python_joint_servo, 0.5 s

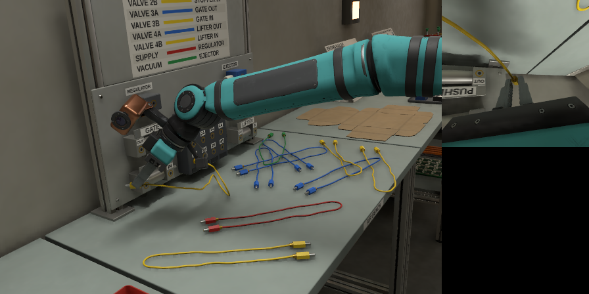R joints -39 11 92 29 40 -43, 673 587 112, 27 62 -73, -91 40 0, 14. Camera -236 702 472, 90 -31 -31, -35 -93 -7
arm.servo_j([-0.682, 0.201, 1.606, 0.502, 0.703, -0.753])
arm.gripper.move(0.014)

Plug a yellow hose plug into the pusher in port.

arm.servo_j([-0.593, 0.136, 1.736, 0.091, 0.515, -0.130])
arm.gripper.move(0.000)
